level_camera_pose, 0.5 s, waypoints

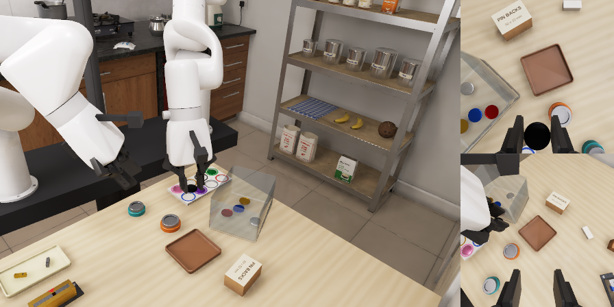R -182 414 579, 59 81 1, 2 0 -100, 37. L -56 496 673, 13 94 -31, -92 0 -39, 31. Camera 1399, 4 52 85, 100 -7 0
R455603395559581501502500400037 L486624418513594469408500461031

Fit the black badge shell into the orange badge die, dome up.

R455604395 L474642415512594468407500464027
